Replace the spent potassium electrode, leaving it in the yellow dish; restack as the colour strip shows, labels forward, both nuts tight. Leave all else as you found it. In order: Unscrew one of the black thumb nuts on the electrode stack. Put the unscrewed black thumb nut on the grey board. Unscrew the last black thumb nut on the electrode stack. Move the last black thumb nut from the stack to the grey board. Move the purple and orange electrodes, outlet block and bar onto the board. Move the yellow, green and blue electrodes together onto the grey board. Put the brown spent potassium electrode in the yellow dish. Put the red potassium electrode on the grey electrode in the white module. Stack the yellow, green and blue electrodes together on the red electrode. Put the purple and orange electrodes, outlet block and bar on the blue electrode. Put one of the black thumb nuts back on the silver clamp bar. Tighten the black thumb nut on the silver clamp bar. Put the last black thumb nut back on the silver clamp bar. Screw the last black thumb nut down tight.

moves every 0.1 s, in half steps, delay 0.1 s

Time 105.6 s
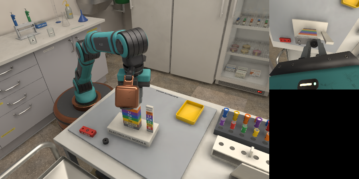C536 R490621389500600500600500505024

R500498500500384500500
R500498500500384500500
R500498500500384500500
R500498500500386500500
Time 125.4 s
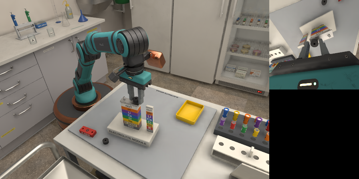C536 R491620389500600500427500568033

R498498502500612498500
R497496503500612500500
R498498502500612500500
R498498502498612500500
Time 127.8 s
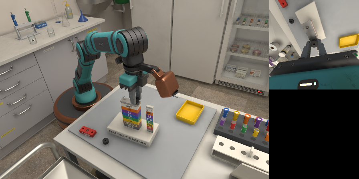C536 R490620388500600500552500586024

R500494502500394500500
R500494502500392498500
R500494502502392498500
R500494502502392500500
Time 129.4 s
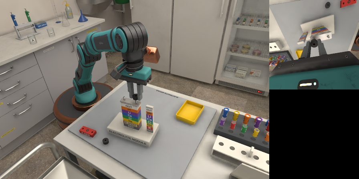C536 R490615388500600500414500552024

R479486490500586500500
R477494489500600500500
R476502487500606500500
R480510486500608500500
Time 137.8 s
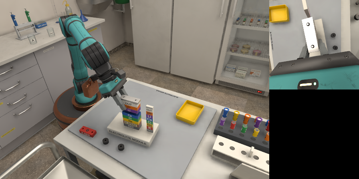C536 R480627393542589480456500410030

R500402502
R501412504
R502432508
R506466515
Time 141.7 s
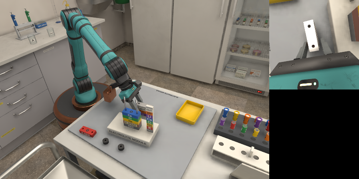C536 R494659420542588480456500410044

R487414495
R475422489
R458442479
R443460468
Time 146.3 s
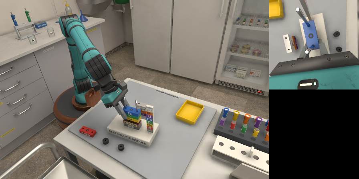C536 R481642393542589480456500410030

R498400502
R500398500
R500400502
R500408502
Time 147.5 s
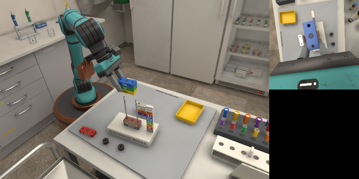C536 R477615401542588479456500410030

R472592564
R472594564
R472594564500502502500
R474594564
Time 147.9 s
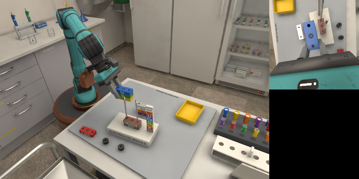C536 R473631411543588479456500410030

R473592562
R477586552
R481576541
R489558525
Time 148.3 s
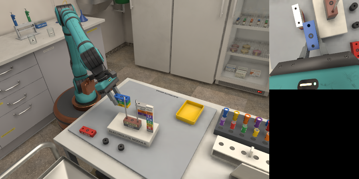C536 R468649422542588479455499410030

R494538512
R499518504
hold
R498498502
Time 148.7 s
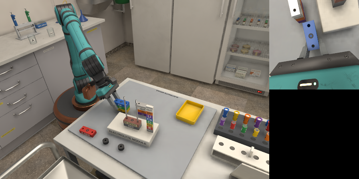C536 R467659425542588479455500410030

hold
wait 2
R500506502
R500514502
R500518502
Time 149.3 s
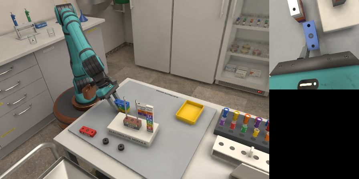C536 R467659425542588479455500410030

R498514502
R498508502
hold
hold
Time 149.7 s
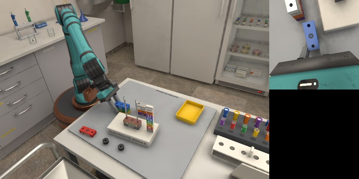C536 R467663425542588479455500410030

hold
R498498502500500500514
hold
hold
R500498500
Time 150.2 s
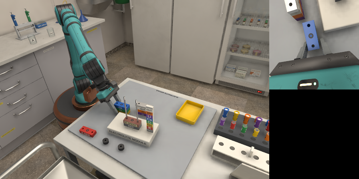C536 R467663425542588479455500411044

hold
hold
hold
R498480502
R498462502
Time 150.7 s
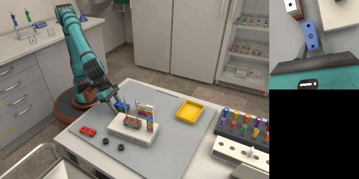C536 R467663425542588479455500410044

R498440502
R500428498
R498434492
R498450482
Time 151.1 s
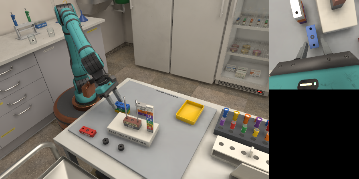C536 R467654425541589479455500411044

R501472459500500498500
R504484437
R507492414
R509494406500498500500
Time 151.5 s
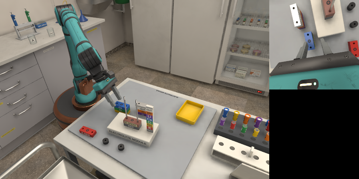C536 R467647418542588479455500410044

R513498413
R515502431
R521504456
R523506474
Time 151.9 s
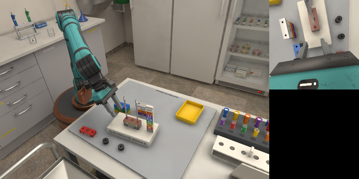C536 R469647401542589480456500410044

R518504488
hold
hold
hold
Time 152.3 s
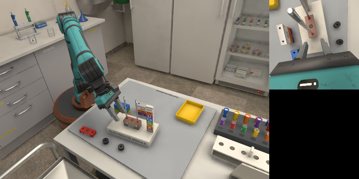C536 R472648397542588480456500410044

hold
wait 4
R510502498
R521506491
R532508487500502500500
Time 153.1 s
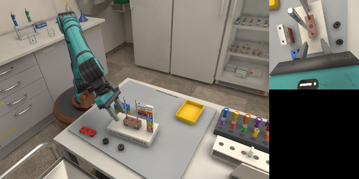C536 R473648397542588479456500410044

R533506484
R530502487
R526500490
hold
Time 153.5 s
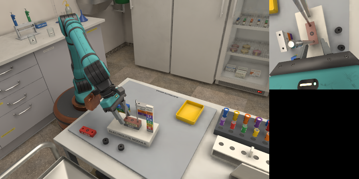C536 R479650394542588479455500411044

R506498501
hold
hold
R498498500500500500460
R498498500500500500460
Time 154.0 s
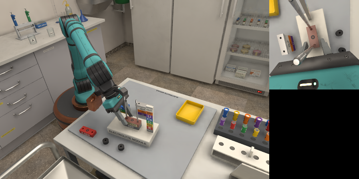C536 R481650393542588479455500411044

R500498502500500500460
R500498502
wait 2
R498482502
R498464502
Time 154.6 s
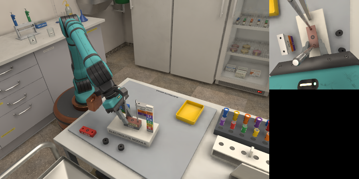C536 R481650393542588479455500410029

R498436502
R500416502
R500400502
R500394502
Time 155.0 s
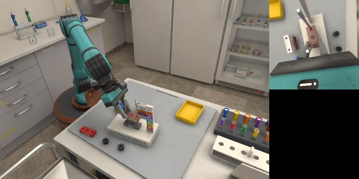C536 R481640393542589479455500411029

R498394502
R498396502
R500396502
R500402502
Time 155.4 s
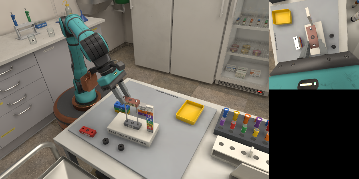C536 R480621393542589479455500411029

R503422503500496498500
R507442511500486498500
R521464530500460498500
R536480551500430500500
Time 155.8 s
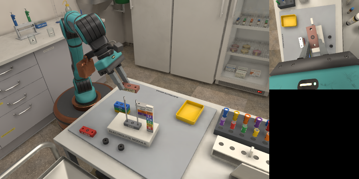C536 R481605394543588481458500409029

R550498565500406500500
R553512572500394500500
R555528571500388498500
R557538569500386500500
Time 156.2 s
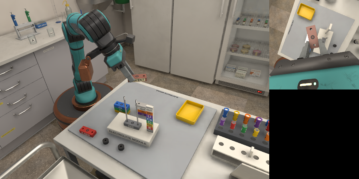C536 R489604404546589505512500401029

R556546563499384504500
R552552558494384510500
R551556554482384512500
R552558548472386513500
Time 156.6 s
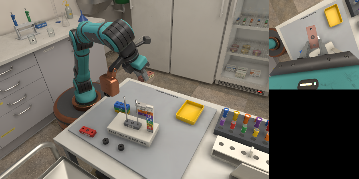C536 R500613416528590533577499437029

R553556541461388509500
R555556533458388504500
R559552525460386495500
R564548518469386491500
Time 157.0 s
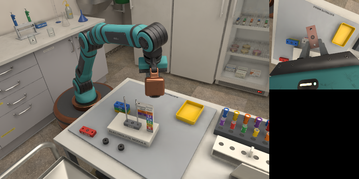C536 R510624424499598522600499508029

R567546513481386490500
R568540511493386495500
R569536507506386507500
R568532501511386522500
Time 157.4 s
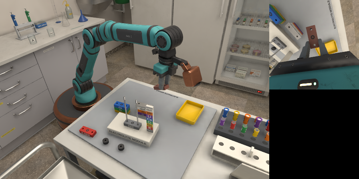C536 R525634427493600504559501581029

R568528491510388535500
R566522483506388542500
R568516476497388542500
R571516471491388539500
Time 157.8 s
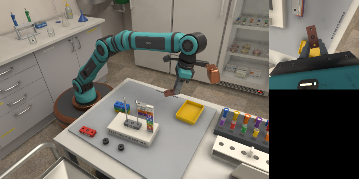C536 R537639425473596498496501600029

R573514471488392527500
R569516472489400517500
R548520479493430506500
R526526490496460501500
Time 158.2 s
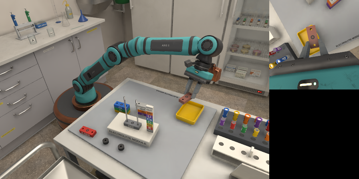C536 R551643420466589469431499573029

R509534496500484498500
R502536500
R498524500
hold
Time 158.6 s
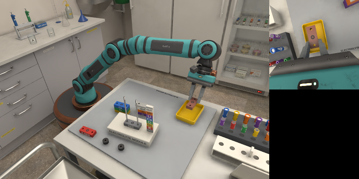C536 R555650418472588462419500559029

hold
hold
R496496501
hold
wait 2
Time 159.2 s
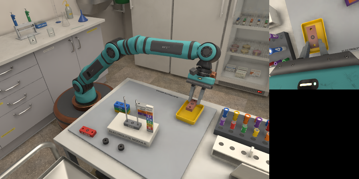C536 R555651418472588462419500559029

hold
R496496499
hold
hold
R496496501
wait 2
R494508501
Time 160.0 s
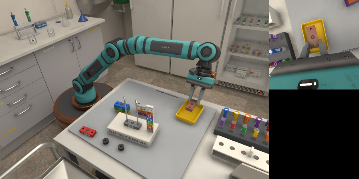C536 R555651418472588462419500559029

R490522500
R490538500500498500500
R492546500
R496540501
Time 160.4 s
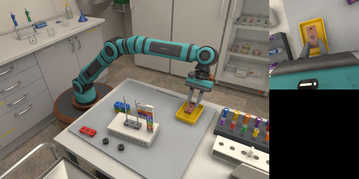C536 R554657418472588462419500559029

R496524501
R498508502
hold
R498498500
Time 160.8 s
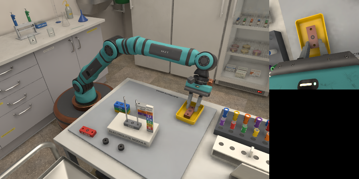C536 R554662418472588462419500558029

hold
hold
R496498501500500500510
R496498501500500500507
hold
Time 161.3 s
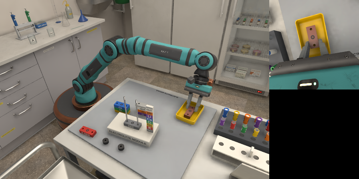C536 R554662418472588462419500558039

hold
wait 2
R498476502500500500508
R498456502
R498438500
